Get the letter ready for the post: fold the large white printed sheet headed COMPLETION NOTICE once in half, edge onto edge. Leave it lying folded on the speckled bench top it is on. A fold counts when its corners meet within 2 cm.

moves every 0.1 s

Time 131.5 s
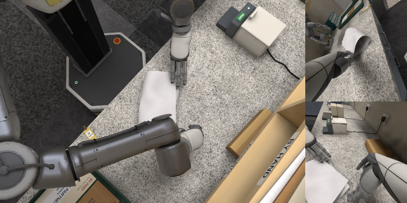C577 R514703276469592525594525524053t511503634i516598636m507547580r489544571e424620248 L520725351526596510516486598039t530395601i529345605m505334610r481344606e564625422

R488497485497484491500
R488497485497484490500
R488498485496484490500
R489497485496484491500
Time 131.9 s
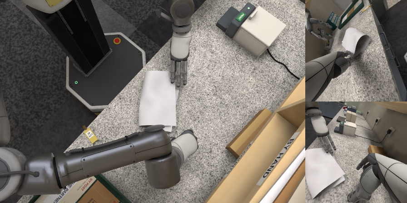C577 R510702269478597514588513545053t511503634i516598636m507547580r489544571e416622246 L520725351526596510516485598039t530395601i529345605m505334610r481344606e564625422

R489497485497484491500
R489497485497483491500
R489498485496483491500
R489498484496484490500
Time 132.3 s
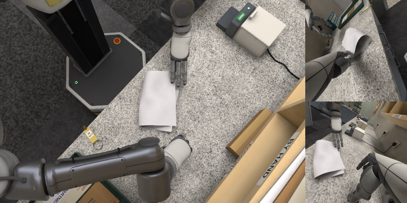C577 R506701262489599505576505564053t511503634i516598636m507547580r489544571e411624245 L520725351526596510516485598039t530395601i529345605m505334610r481344606e564625422

R488498484496484491500e492503499
R490498487497486492500
R494498493498492495500
hold
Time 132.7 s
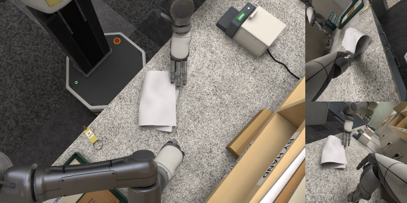C577 R503701256500600500563500577053t511503634i516598636m507547580r489544571e406625245 L520725351526596510516485598039t530395601i529345605m505334610r481344606e564625422

hold
hold
hold
L499499502
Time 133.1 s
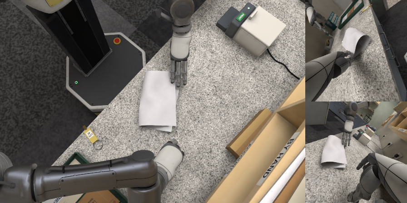C577 R503701256500600500563500577053t511503634i516598636m507547580r489544571e406625245 L520725351526596510516485598039t530395601i529345605m505334610r481344606e564625422

R500499502 L500499503
hold
hold
L499500501
hold
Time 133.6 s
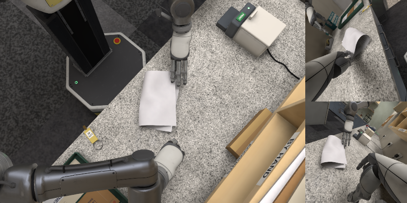C577 R503701256500600500563500577053t511503634i516598636m507547580r489544571e406625245 L520725352526596510516485598039t530395601i529345605m505334610r481344606e564625423

Rt500501500i500502500
Rt503517502i502513497m499500510r500499503
Rt508549499i505531490m498518541r499502525
Rt514575485i508540482m497570553r496537555
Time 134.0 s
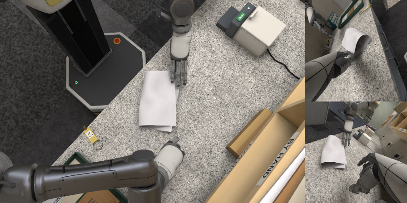C577 R503701256500600500563500577037t516536636i520623629m505555613r489543590e406625245 L520725352526596510516485598039t530395601i529345605m505334610r481344606e564625423

Rt516580466i510535478m499606522r493595541
Rt511551470i507520484m500594484r493603506
Rt505522483r497565481
Rt502507493i502507492m500514488
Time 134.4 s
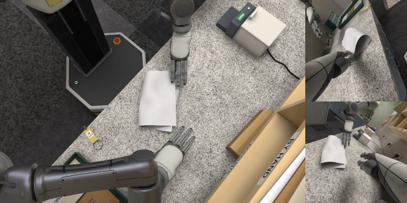C577 R503701256500600500563500577040t529600606i528650610m504663613r482649613e406625245 L520725352526596510516485598039t530395601i529345605m505334610r481344606e564625423

Rt501505495m500504496r499509491
R500501501499498500500 L500497503
R501507503497492498500i500501499 L500492510
R501513505495487496500 L500490520498500500500e502492521
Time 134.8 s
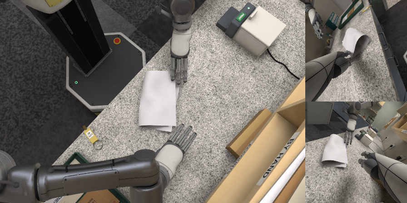C577 R504703257502600497557501582039t530605601i529655604m504666610r481656606e408626245 L520723354526596510516486598039t530395601i529345605m505334610r481344606e565624425

R501517506493484495500 L498495530495500502500e500499537
R502518506493484495500 L494501536493500503500
R502519505493484495500 L490506537491500504500
R501519505493484495500 L486509533491499504500
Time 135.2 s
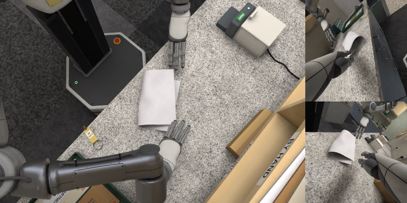C577 R505711258512599489537506593039t530605601i529655604m504666610r481656606e410631246 L517724368521598499516498599039t530395601i529345605m505334610r481344606e563627444

R501519504492484495500 L482513525493499502500
R500520504493485496500 L478516515494498501500
R500522504495488497500 L474519507494498501500e489534507
R500523504496491497500 L475518502495498501500e490532501
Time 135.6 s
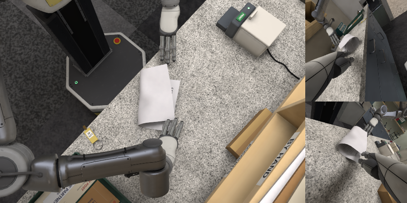C577 R506720260520597484518513598039t530605601i529655604m504666610r481656606e413637248 L508731373520598490514507599039t530395601i529345605m505334610r481344606e558639455

R500524506497495498500 L484510501e494519498
R498523506 L494503501e498506499
R498520505 Le501499499
R498516502
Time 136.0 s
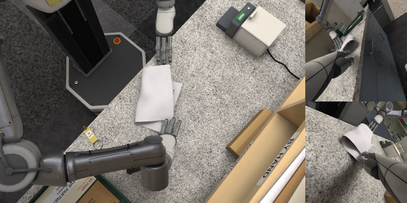C577 R506730261521596483516514598039t530605601i529655604m504666610r481656606e415642250 L505733373520597489513508599039t530395601i529345605m505334610r481344606e556644455

R498512501
R499508501
hold
R498501500
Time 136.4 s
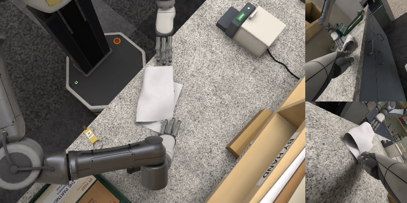C577 R506733261521596483516514598039t530605601i529655604m504666610r481656606e415644251 L505733373520598489513508599039t530395601i529345605m505334610r481344606e556644455

R496499499500502500500
R493499497500504500500
R492499496500505500500e494496497
R491499497500505500500
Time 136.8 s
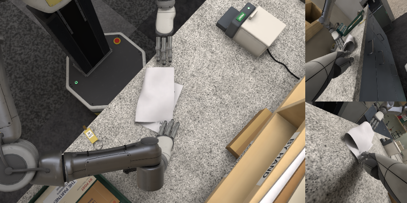C577 R503733260520596482521514597039t530605601i529655604m504666610r481656606e413644250 L505733373520598489513508599039t530395601i529345605m505334610r481344606e556644455

R492499497500505500500
R492499497500504500500
R492499497500504500500
R491499497500505500500
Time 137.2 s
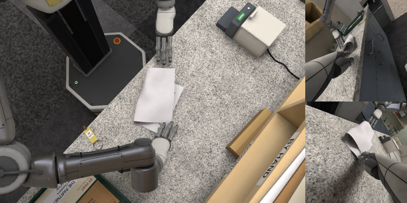C577 R500733258519596480527514595039t530605601i529655604m504666610r481656606e409643249 L505733373520598490513508599039t530395601i529345605m505334610r481344606e556644455

R491500498500505500500
R492499498500505499500
R492499497500505499500
R492499498500504500500
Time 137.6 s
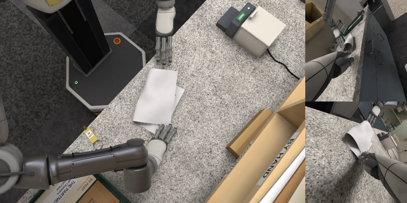C577 R497733257518596479535514593039t530605601i529655604m504666610r481656606e405642248 L505733373520598490513508599039t530395601i529345605m505334610r481344606e556644455

hold
hold
hold
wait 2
R498499500
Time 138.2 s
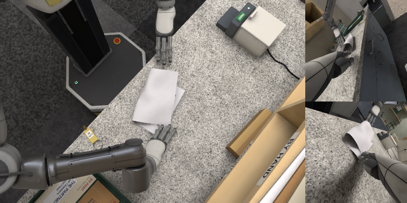C577 R497733257517596479535514593039t530605601i529655604m504666610r481656606e404642248 L505733373520598490513508599039t530395601i529345605m505334610r481344606e556644455

hold
R499499500
hold
hold
L514500493501504500500
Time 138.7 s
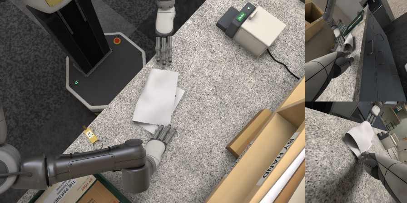C577 R496733257517596479535514593039t530605601i529655604m504666610r481656606e404642248 L505733373520598490513508599039t530395601i529345605m505334610r481344606e556644455

L527500486502508500500e511474489
R499500500 L530499483503510500500
L525499484504510500500
L518499486504509500500
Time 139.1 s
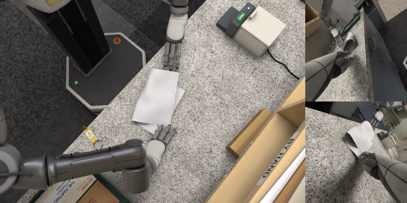C577 R496733257517596479535514593039t530605601i529655604m504666610r481656606e404642248 L516733367518598491526504596039t530395601i529345605m505334610r481344606e560634449

L510499487503508500500
L500500482
L491501476
L487501474e502507466
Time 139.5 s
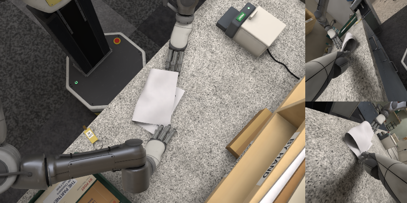C577 R496733257517596479535514593039t530605601i529655604m504666610r481656606e404642248 L518733360518598493533501594039t530395601i529345605m505334610r481344606e562633440

L486501476e501506467
R500496502498501503500 L489503483
R500493503496501506500 L493505490
R500491503495501507500 L497508495
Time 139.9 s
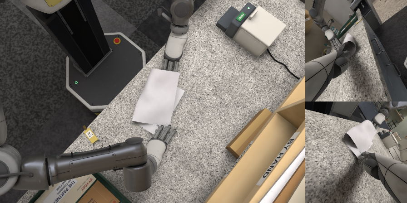C577 R496733257514596477536516592039t530605601i529655604m504666610r481656606e405640248 L514735351518598493533501594039t530395601i529345605m505334610r481344606e562635430

R501491503495501507500 L498509497
R500492503495501508500 L499506499
R500492503495502508500 L499502501
R500492503495502508500 L501501507
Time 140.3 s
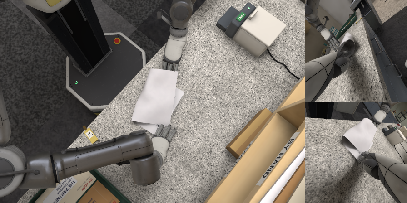C577 R496729257502595470535528590039t530605601i529655604m504666610r481656606e410637248 L513738350518598492533502594039t531395600i529345605m505334609r481344606e562638429

R500493503495501507500 L502500512500499500500t500501501
R500495502 L504500514500498500500i500501500m500501501
Rm501499501 L503500514500498500500t500502502
L503500514501498500500
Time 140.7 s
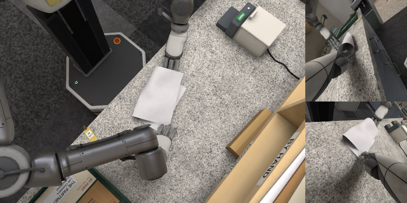C577 R496727258496594466534534588039t530605601i529655604m504666610r481656606e413635248 L514738355517598492531502595039t531395600i529345604m505334610r481344606e561638436

L503500513501498500500
L503500513
L503500513500498499500e500497508
R499499501 L503500512
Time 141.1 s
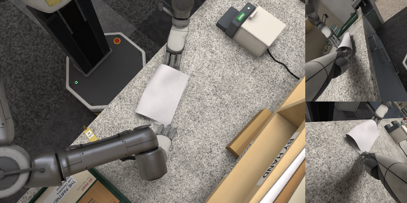C577 R496727258496594466534534588039t531605601i529655604m505666610r481656606e413635248 L516738360518598493528502596039t531395600i529345604m505334610r481344606e561638441

Rm500499501 L503500511501498500500
L501500507
L500500503
hold
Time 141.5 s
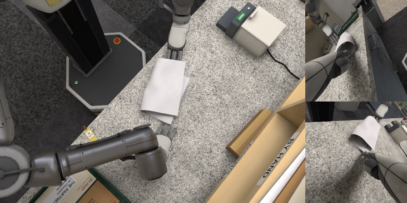C577 R496727258496594466534534588039t531605601i529655604m505665610r481656606e413635248 L517738363517598493526502596039t531395600i529345604m505334609r481344606e561637444

hold
hold
Rm500501500 Lm500501502
hold
